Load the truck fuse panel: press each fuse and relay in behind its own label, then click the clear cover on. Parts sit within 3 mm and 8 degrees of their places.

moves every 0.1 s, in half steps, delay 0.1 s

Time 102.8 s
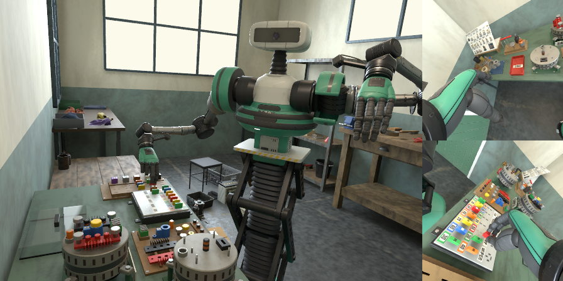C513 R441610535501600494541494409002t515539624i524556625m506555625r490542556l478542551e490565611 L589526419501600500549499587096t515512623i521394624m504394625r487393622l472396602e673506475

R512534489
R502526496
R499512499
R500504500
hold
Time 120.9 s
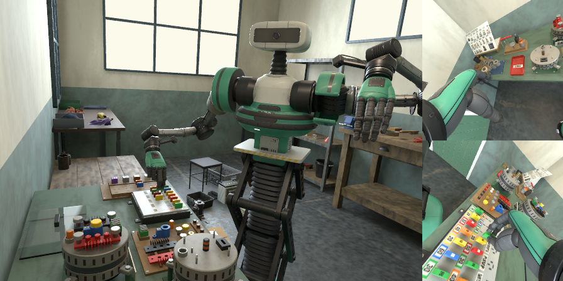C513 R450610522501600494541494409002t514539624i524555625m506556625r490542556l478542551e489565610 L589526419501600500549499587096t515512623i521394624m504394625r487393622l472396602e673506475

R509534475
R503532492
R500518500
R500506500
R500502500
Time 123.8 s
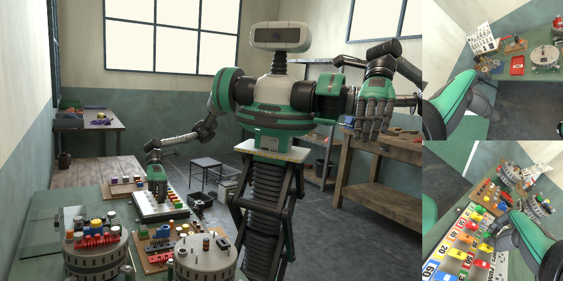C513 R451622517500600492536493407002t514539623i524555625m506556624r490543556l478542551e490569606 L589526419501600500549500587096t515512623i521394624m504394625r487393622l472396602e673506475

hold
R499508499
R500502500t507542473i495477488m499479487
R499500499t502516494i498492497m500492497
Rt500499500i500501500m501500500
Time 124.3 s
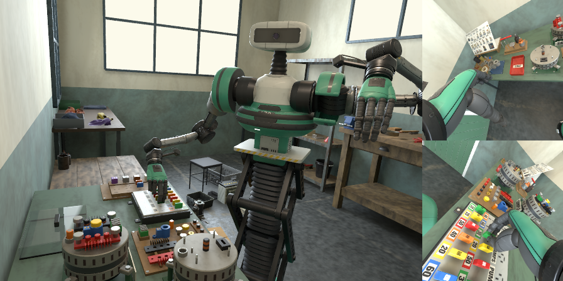C513 R451622517500600493536493407002t514539623i523556625m506557625r490543556l478542551e491569606 L589527419501600500549499587096t515512623i521394624m504394625r487393622l472396602e673506475

Rt500499500m500501500
Rt500499500i500502500m499502500
Rt500499499m499502499
Rt500496500i500505500m500505500r500499501l500499501
Rt500495500r500499502l500500503
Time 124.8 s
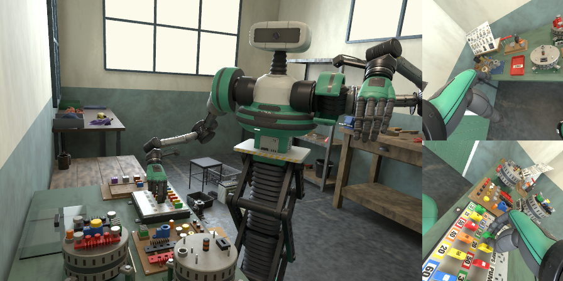C513 R451622517500600493536493407009t515535624i524558626m506559625r490543556l478542551e490569606 L589526419501600500549499587096t515512623i521394624m504394625r487393622l472396602e673506475

Ri500503500m501503501r500498506l501498505
Rm500499500r500499504l500499503
R501498501t501498501m500499500r500498507l501498505
R500484503
R497470506r500499504l501499503
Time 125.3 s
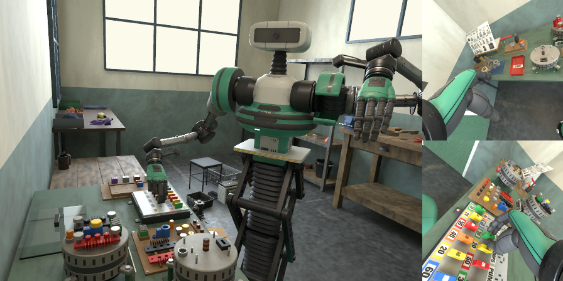C513 R451621517500600493536493407015t515532624i524562626m506562625r490540563l478539557e491569606 L589526419501600500549499587096t515512623i521394624m504394625r487393622l472396602e673506475

R487464521r500500502l500500502
R473468542500498500500t500501500
R457480562
R447492577501498499500
R444500583501498499500
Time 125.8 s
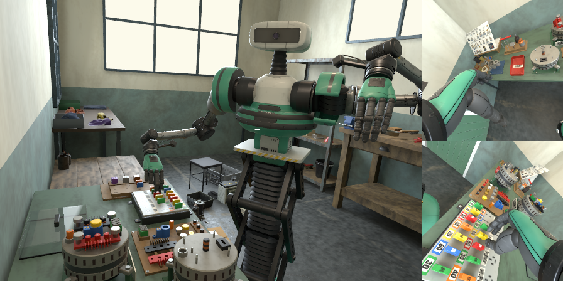C513 R445614527500600492537493407015t515532624i524562626m506562625r490540566l478539560e490566610 L589526419501600500549499587096t515512623i521394624m504394625r487393622l472396602e673506475

R442500584501496499500
R442500584
R441500583
R441500583501498501500
R445502582
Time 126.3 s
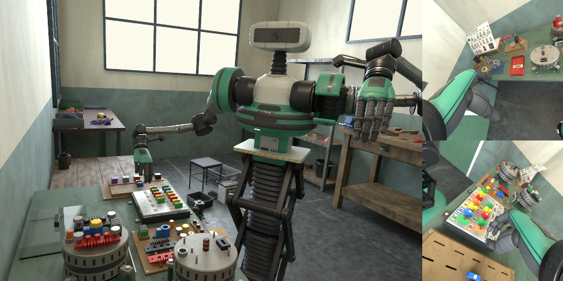C513 R430613549501600493539493408015t515532624i524562626m506562625r490540566l478539560e488561614 L589526419501600500549499587096t515512623i521394624m504394625r487393622l472396602e673506475

R451506571503498500500
R461512555
R476522533500498500500
R491530514
R497524503
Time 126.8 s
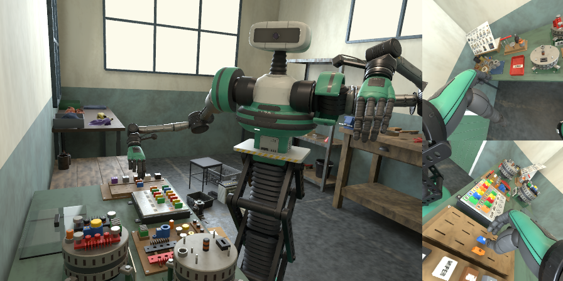C513 R420617564502600492541492409015t515532624i524562626m506562625r490540566l478539560e483559614 L589526419501600500549499587096t515512623i521394624m504394625r487393622l472396602e673506475

hold
R500502500
hold
R501502499
hold
R500500500
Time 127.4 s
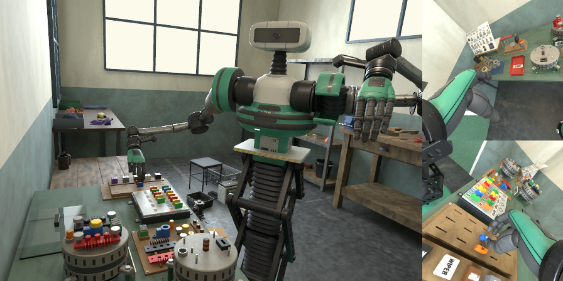C513 R420619564501600493541493409015t515532624i524562626m506562625r490540566l478539560e483559613 L589526419501600500549499587096t515512623i521394624m504394625r487393622l472396602e673506475

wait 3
R500510500
R497518500501500501500
R497524500
R500522500
R501514499
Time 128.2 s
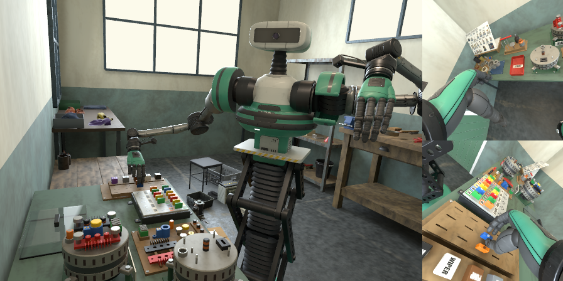C513 R420622564501600493541494409015t515532624i524562626m506562625r490540566l478539560e483560612 L589526419501600500549499587096t515512623i521394624m504394625r487393622l472396602e673506475

R500504500
hold
Rt500503500i500496500m500497500
Rt500505500i500494500m500495500
Ri500494500
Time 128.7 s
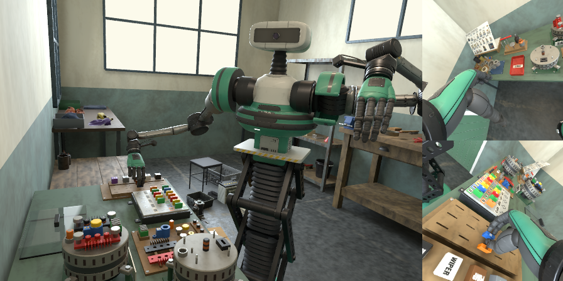C513 R420624564501600493541494409014t515532624i524561626m506561625r490540566l478539560e483561612 L589526419501600500549499587096t515512623i521394624m504394625r487393622l472396602e673506475

Rt499505500i500493500m500495500
Rt499500500i500498500m500495500
Rt501510497i499494498m500496498
Rt504530486i496485493m499488493r500500498l501500498
Rt507546471i494477487m498480487r500500497
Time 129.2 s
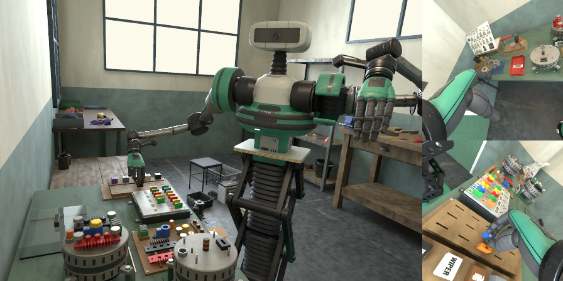C513 R420624564501600493541494409006t515535625i524555626m506556626r490540566l478539560e483561612 L589526419501600500549499587096t515512623i521394624m504394625r487393622l472396602e673506475

R500496500t508549466i494474485m498477485l501500497
R500482500t508548467i494473485r500500497l501500497
R500464500m497476484r500500497
R503442497r500500497l500500498
R507430490r500500497l500500498
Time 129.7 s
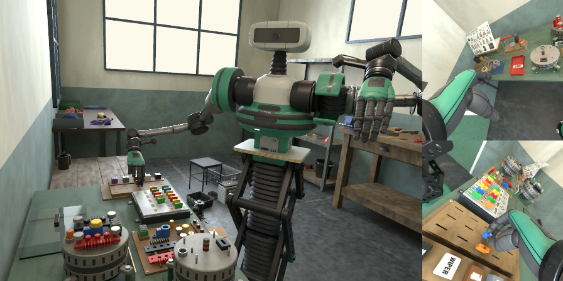C513 R420621564501600493541494409002t515539624i524555626m507556625r490540562l479539556e483560613 L589526419501600500549499587096t515512623i521394624m504394625r487393622l472396602e673506475

R525444465
R545466436r500501497l500501498
R555484415
R560494409e509510495
R561500407r499501499l500501498
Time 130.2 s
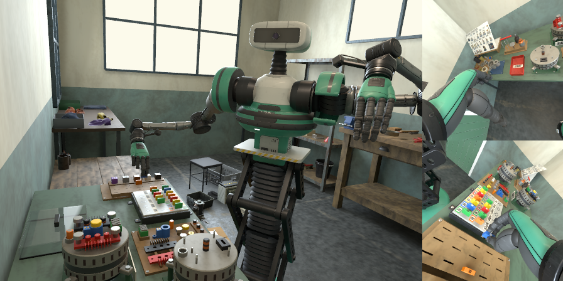C513 R428609552500600494541494409002t515539624i524555626m507556625r491541558l479540553e486560614 L589526419501600500549499587096t515512623i521394624m504394625r487393622l472396602e673506475

R563500406499500499500
R561500407
R562500409r500501499l500501499
R561500410
R558500413
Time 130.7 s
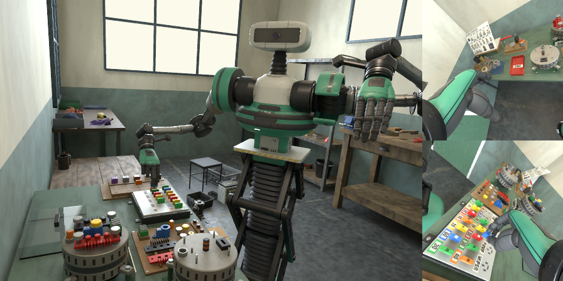C513 R443610528501600494541494409002t515539624i524555626m507556625r490542557l478541551e486563611 L589526419501600500549499587096t515512623i521394624m504394625r487393622l472396602e673506475

R548508425
R537518443
R521530467
R509536486
R502526496
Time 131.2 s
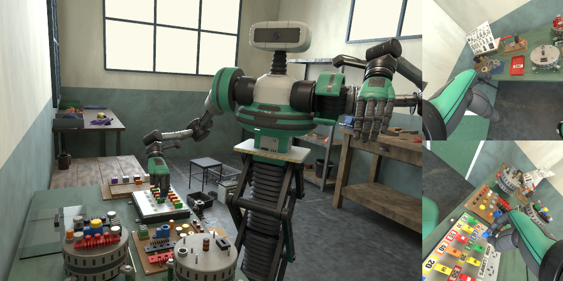C513 R454613510501600494541494409002t515539624i524555626m507556625r490542556l478542551e484567604 L589526419501600500549499587096t515512623i521394624m504394625r487393622l472396602e673506475

R500512500
hold
hold
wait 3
R500502500
R497504500500504500500
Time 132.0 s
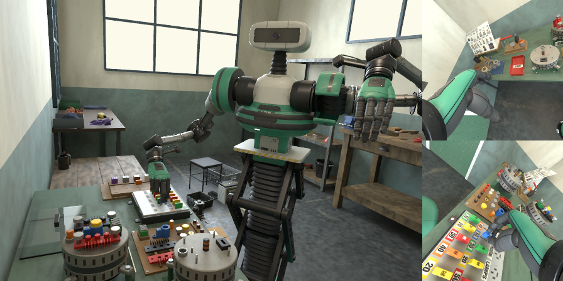C513 R454617510501600493541493409002t515539624i524555626m507556625r490542556l478542551e485568604 L589526419501600500549499587096t515512623i521394624m504394625r487393622l472396602e673506475

R497504500499506499500
R499506499
R500510500
R500510500
R500508500
